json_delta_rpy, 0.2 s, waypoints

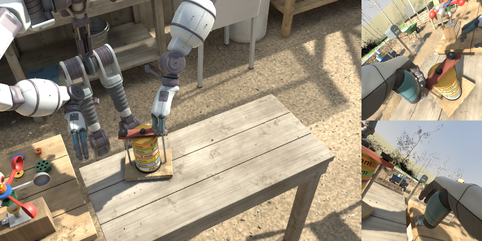R 501 -272 931, 56 -22 -80, 74 -30 61, 50, tips 21 23 153, 33 93 155, 9 93 154. L 633 22 1013, 2 -1 -100, -68 73 -2, 20, tips 27 -41 152, 33 -85 156, 8 -77 153. Base. Camera 1568 -448 2088, -61 36 -71, 55 83 -5

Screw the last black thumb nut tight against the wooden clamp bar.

{"right": {"position": {"x": -0.4, "y": 1.2, "z": 0.2}, "rotation": {"roll": -0.1, "pitch": 0.0, "yaw": 0.0}, "thumb": {"thumb_x": 0.1, "thumb_y": -0.4, "thumb_z": 0.8}, "middle": {"middle_x": 0.0, "middle_y": 0.3, "middle_z": 0.1}}, "left": {"position": {"x": -0.7, "y": 1.8, "z": 0.9}, "rotation": {"roll": 0.1, "pitch": 0.4, "yaw": -5.6}, "grip": 0.04, "thumb": {"thumb_x": -9.5, "thumb_y": -28.8, "thumb_z": -12.2}, "index": {"index_x": -2.3, "index_y": 26.7, "index_z": -9.1}, "middle": {"middle_x": -0.1, "middle_y": 11.3, "middle_z": -4.9}}, "base": {"forward": 0.0, "left": 0.2, "turn_left": 0.0}}
